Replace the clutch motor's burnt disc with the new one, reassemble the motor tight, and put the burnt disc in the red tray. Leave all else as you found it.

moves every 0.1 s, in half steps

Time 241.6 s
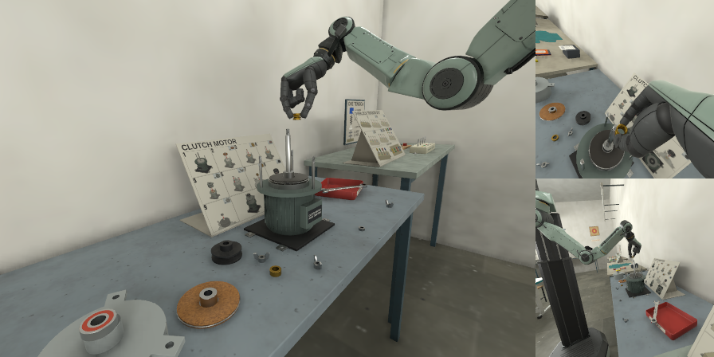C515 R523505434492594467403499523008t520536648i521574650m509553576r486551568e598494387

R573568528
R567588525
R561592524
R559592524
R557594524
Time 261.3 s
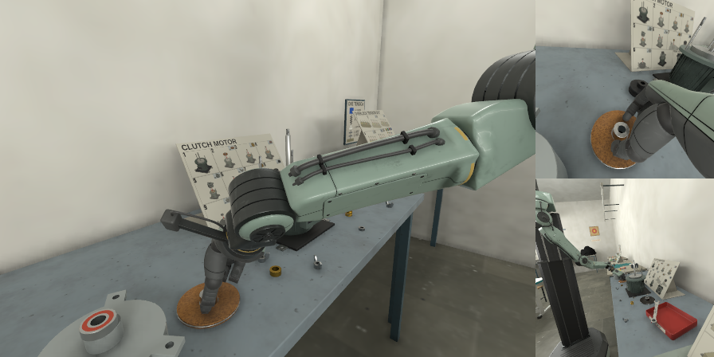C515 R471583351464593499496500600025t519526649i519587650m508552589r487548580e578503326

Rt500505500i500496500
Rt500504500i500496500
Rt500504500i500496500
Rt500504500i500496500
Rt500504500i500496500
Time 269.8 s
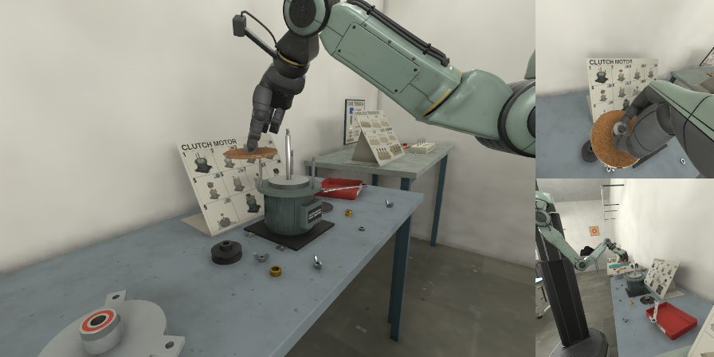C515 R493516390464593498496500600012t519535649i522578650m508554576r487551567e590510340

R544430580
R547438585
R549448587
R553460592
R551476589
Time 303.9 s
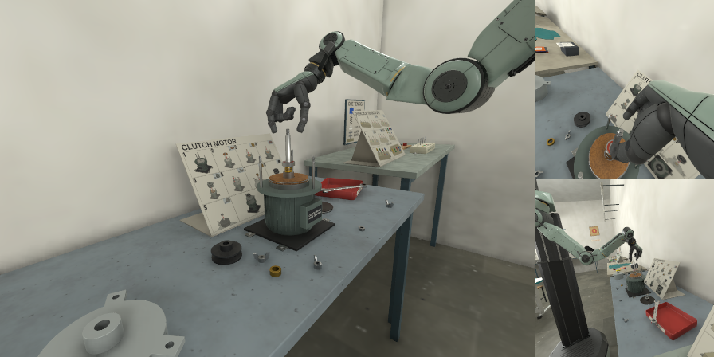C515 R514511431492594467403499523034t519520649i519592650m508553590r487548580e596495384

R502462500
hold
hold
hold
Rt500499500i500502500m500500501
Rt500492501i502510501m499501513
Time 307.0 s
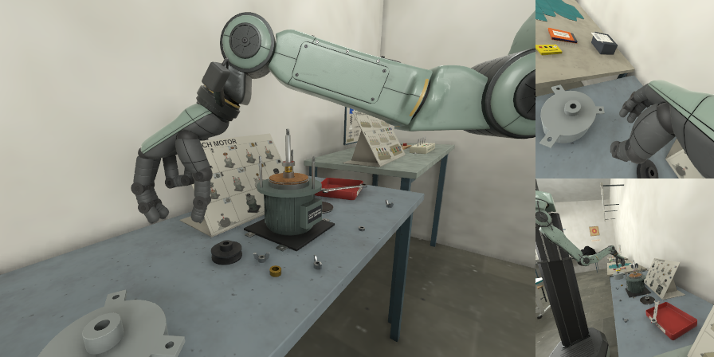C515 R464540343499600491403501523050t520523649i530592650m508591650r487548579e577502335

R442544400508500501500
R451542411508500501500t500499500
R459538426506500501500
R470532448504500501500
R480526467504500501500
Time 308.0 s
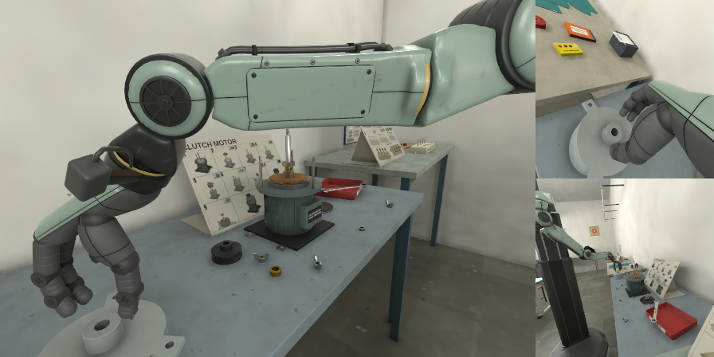C515 R448557316500600500403500522056t519519649i531593650m509594650r487548580e563490322

hold
R499514494
R497528490
R499530492
R499524496
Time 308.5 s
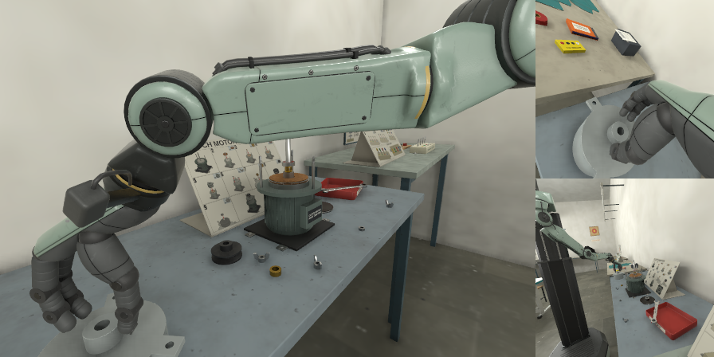C515 R447562314500600500403500522056t519519649i531593650m509594650r487548580e562488321

R500518500
R500512500
R500508500
R500502500
hold
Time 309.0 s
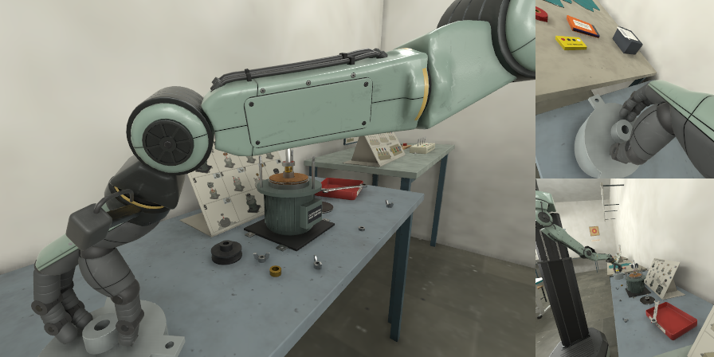C515 R447565314500600500403500522056t519519649i531593650m509594650r487548580e561487321

hold
Rt500504500i500497500m500497500
Rt500505500i500495500m500495500
Rt500505500i500495500
Rt500505500i500495500m500495500
Rt500504500i500495500m500495500
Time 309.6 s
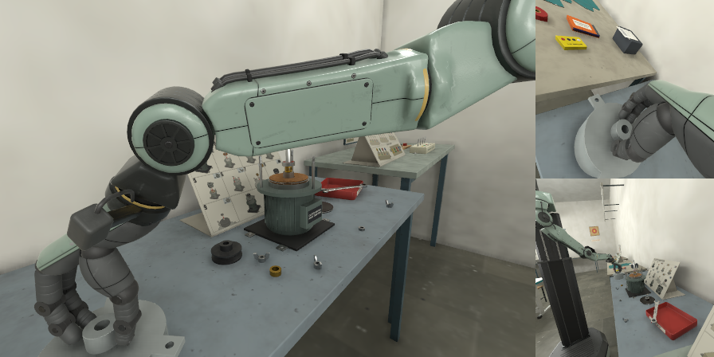C515 R447565314500600500403500522043t519525649i531587650m509588650r487548580e561487321

Rt500504500i500495500m500495500
Rt500504500i500495500m500495500
Rt500505500i500495500m500495500
Rt500505500i500495500m500495500
Rt500499500i500495500m499500500
Rt500508498i500497499m499497499
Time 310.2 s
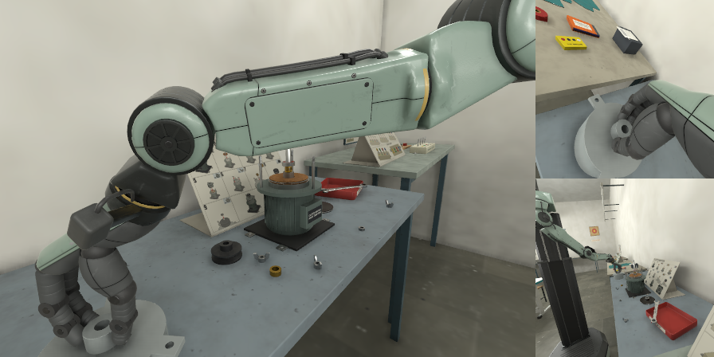C515 R447565314500600500403500522032t520529649i531580650m509581650r487548580e561487321

Rt502524493i499491497m499490496r500500497
Rt504536488i498485495m500483494r500500496
Rt502529491i498487496m500487495
Rm500487495r500500497
Rt502530490i498486496m499486495r500500497
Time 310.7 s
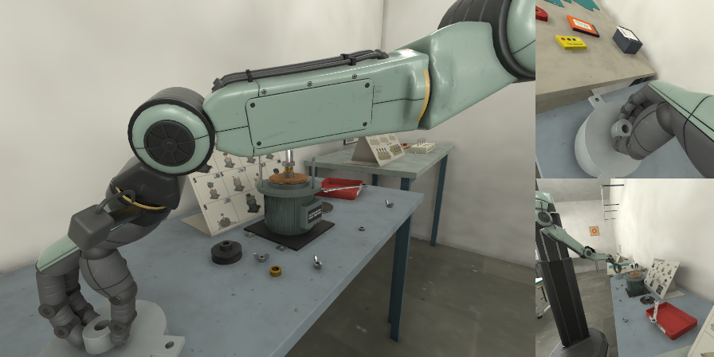C515 R447565314500600500403500522029t520532649i531578650m508581649r487548575e561487321

R500494500t503534488i498484495m499484494r500500497
R500488500t503537486i497482494m499482493r500501497
R500478502t504539485i497481494m499481492r500501497
R500466502r500501497
R504452513500504502500r500501497
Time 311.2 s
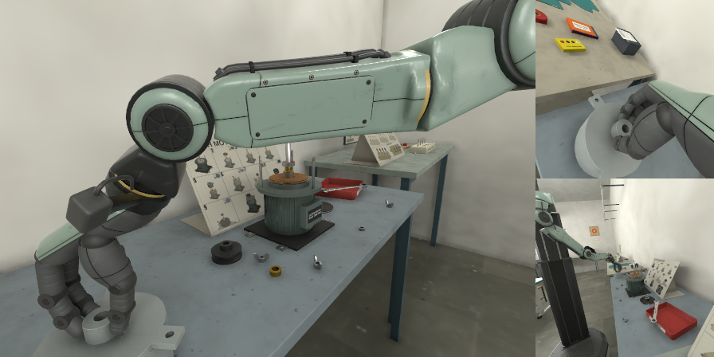C515 R448561315500600500403500523028t520533648i531578650m507581650r487550570e562489321

R516436530500506500500
R528428548500508500500t504538485r500501498
R536424561500510500500
R541424570500512498500
R543422574500512498500
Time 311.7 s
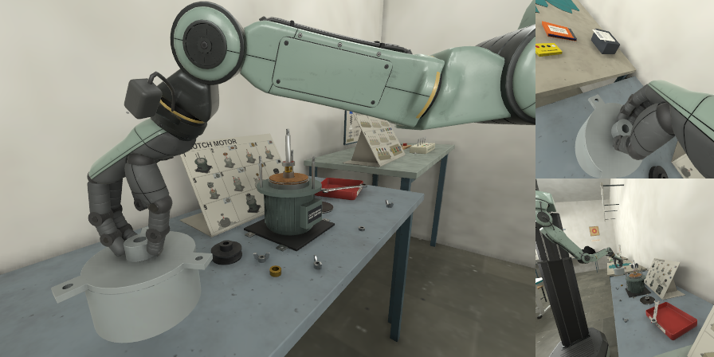C515 R457543330500600499405500532028t519533648i531578650m507581650r487551568e571498327

R543422576502512498500
R544424578502512498500
R544426578500514498500
R546428579500514498500
R546428581500512498500
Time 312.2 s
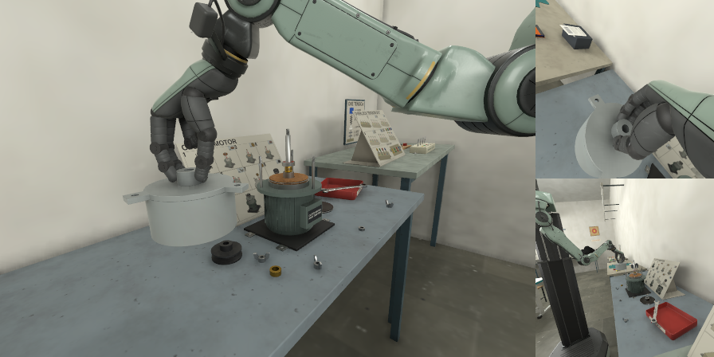C515 R468525350499600500409500542028t519533648i531578650m507581650r487551568e577502334

R546428581500512498500
R546428581502512498500
R546430583502512498500
R548432583500514498500
R548432583500514500500
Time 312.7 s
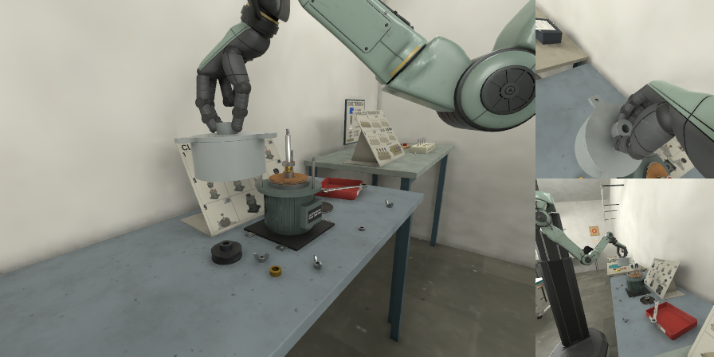C515 R482506374500600500416500554028t519533648i531578650m507581650r487551568e577501344

R547432585500512500500
R549434585500512498500
R549436585500512498500
R549440587502512498500
R549442589502514498500
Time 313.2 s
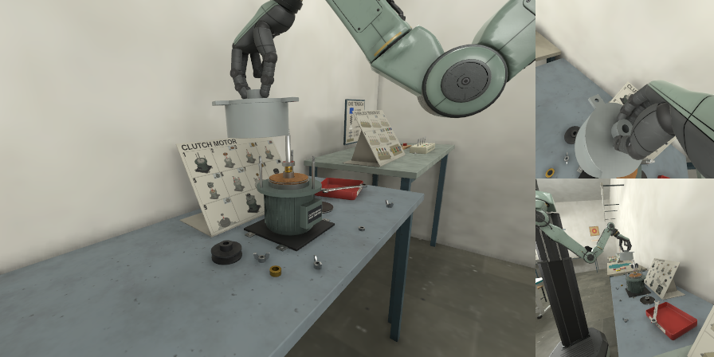C515 R496490398500600500423500563028t519533648i531578650m507581650r487551568e575496356

R551444589500514500500
R553450590500512500500
R555460592500512498500i496480493m500480492r500501500
R551474587502512498500
R547498577502512500500
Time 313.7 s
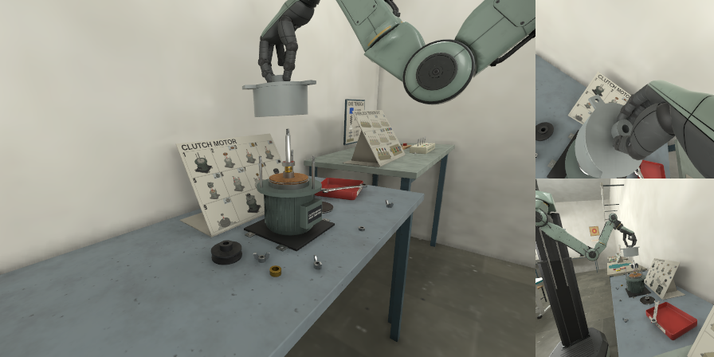C515 R510481423500600500431500572028t519533648i530578650m508581650r487552567e577491371

R535520559502510500500
R520538531500506500500
R509550509500504500500
R502560500
R500560498
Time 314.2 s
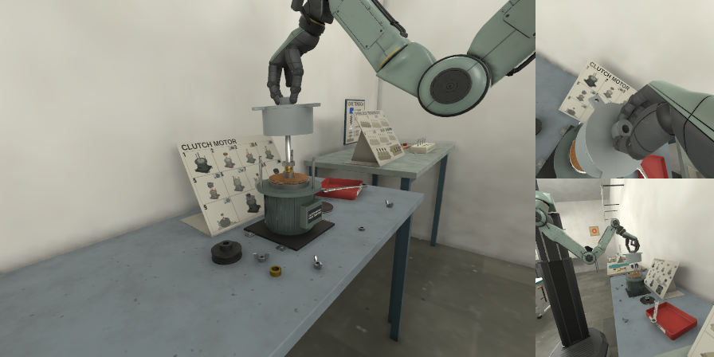C515 R514494429500600499434501575028t519533648i530578650m508581650r487552567e585496371

R502550498502500500500
R502536498
R502528498
R500518498
R500506498
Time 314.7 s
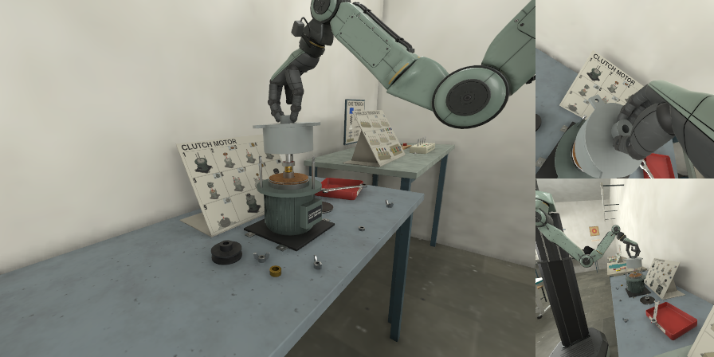C515 R514506429500600500434500575028t519533648i530578650m508581650r487552567e590501367

hold
R502494500
hold
R502494498
hold
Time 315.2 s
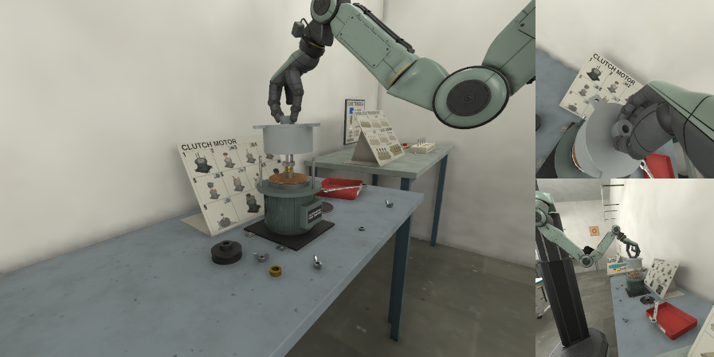C515 R514506429500600500434500575028t519533648i530578650m508581650r487552567e590502367

R502492496
hold
hold
hold
R502500498
R502506496502502502500
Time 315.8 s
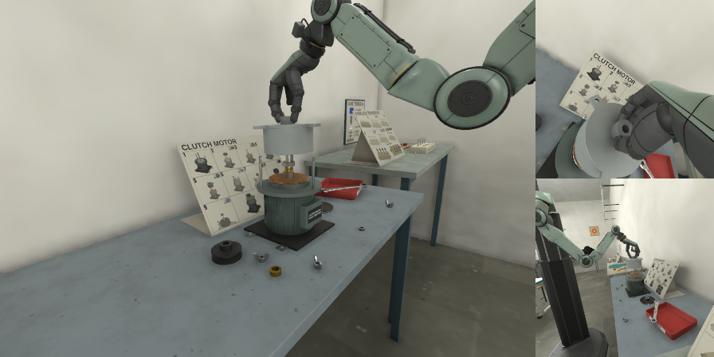C515 R514507429500600500434500575028t519533648i530578650m508581650r487552567e590502367

R502512496
R502514498
R500516500
R500516500
R502512498
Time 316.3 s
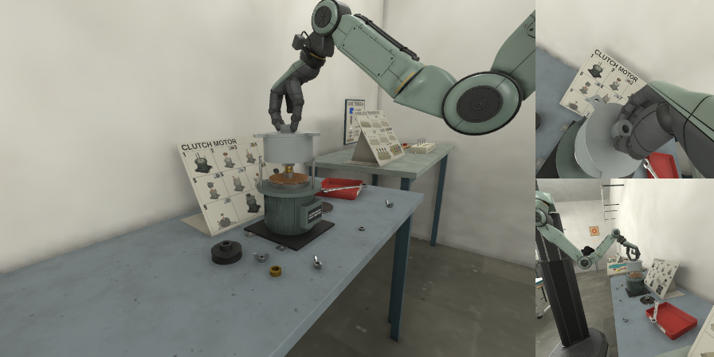C515 R514512429499600500435499576028t519533648i530578650m508581650r487552567e592504365

R502508498
R502506498
R500504498
hold
hold
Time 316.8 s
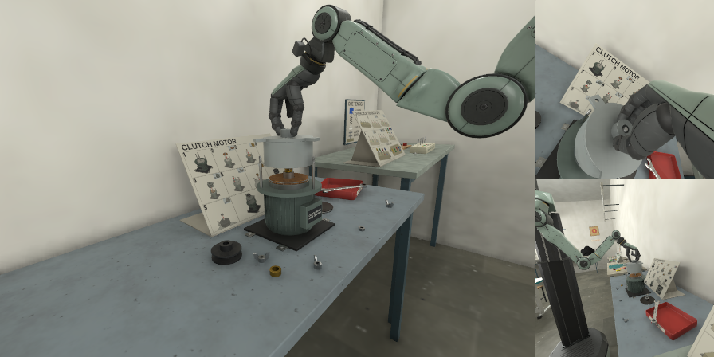C515 R514515429499600501435499576028t519533648i530578650m508581650r487552567e594505364

R502494500
hold
hold
hold
R502504498
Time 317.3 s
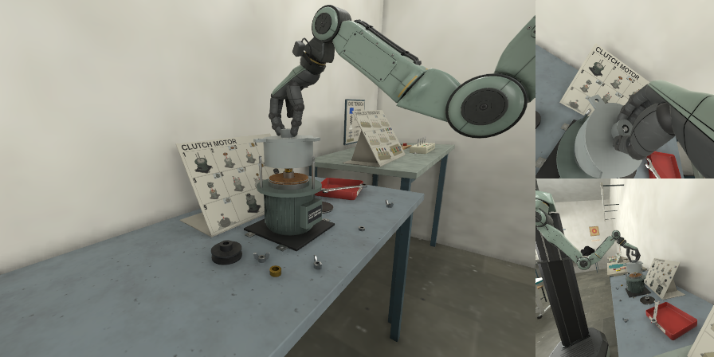C515 R514515429499600501435499576028t519533648i530578650m508581650r487552567e594505364

R502514498
R500522498
R500524500
R502524498t504537486m500480491
R502518498
